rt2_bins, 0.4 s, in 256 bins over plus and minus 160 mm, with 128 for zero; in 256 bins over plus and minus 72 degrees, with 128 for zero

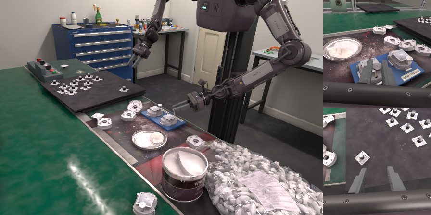R 426 -286 152, 66 12 -74, 18 -98 0, 42. L 404 175 73, 89 -29 -34, -31 -95 0, 18. Base. Camera 949 965 557, -46 -77 -45, -87 49 5

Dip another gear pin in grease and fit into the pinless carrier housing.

0 128 128 128 128 128 128 158 129 127 125 128 128 128 228 128 128 128
